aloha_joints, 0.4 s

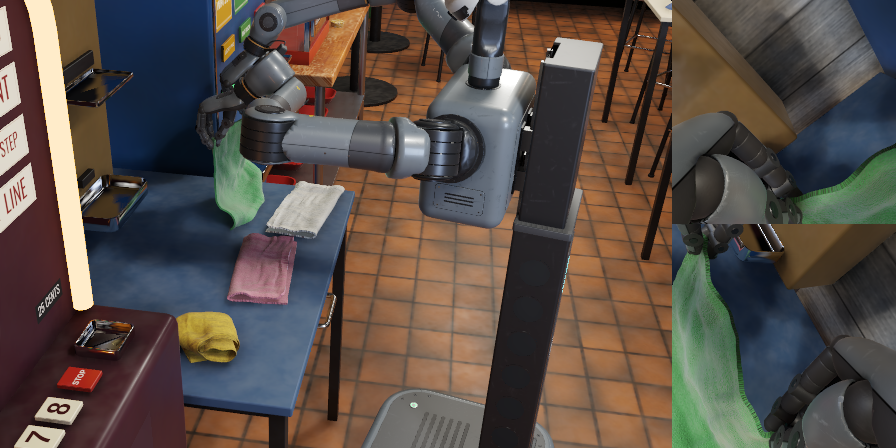R joints 117 60 -127 75 -42 45 154, 654 -164 991, -8 -17 -98, 76 63 -17, 0, tips 13 41 123, 24 52 125, 6 48 125, -13 48 121. L joints 87 48 -80 109 47 -86 97, 629 30 985, 16 4 -99, -96 -23 -16, 0, tips 16 -41 124, 24 -54 125, 6 -52 125, -13 -48 121. Torso joints 572. Base. Camera -198 1521 1705, 29 -83 -48, -94 -35 3
[1.514, 0.832, -1.394, 1.903, 0.821, -1.503, 1.690, 0.00, 0.016, -0.041, 0.124, 0.024, -0.054, 0.125, 0.006, -0.052, 0.125, -0.013, -0.048, 0.121, 2.036, 1.046, -2.209, 1.316, -0.741, 0.791, 2.696, 0.00, 0.013, 0.041, 0.123, 0.024, 0.052, 0.125, 0.006, 0.048, 0.125, -0.013, 0.048, 0.121, 0.572, 0.000, 0.000, 0.000]

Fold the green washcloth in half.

[1.536, 0.834, -1.366, 1.862, 0.859, -1.500, 1.639, 0.00, 0.022, -0.076, 0.105, 0.022, -0.033, 0.115, 0.006, -0.040, 0.119, -0.012, -0.048, 0.121, 2.026, 1.000, -2.183, 1.217, -0.704, 0.863, 2.652, 0.00, 0.021, 0.074, 0.106, 0.022, 0.031, 0.115, 0.006, 0.037, 0.119, -0.013, 0.048, 0.121, 0.572, 0.000, 0.000, 0.000]
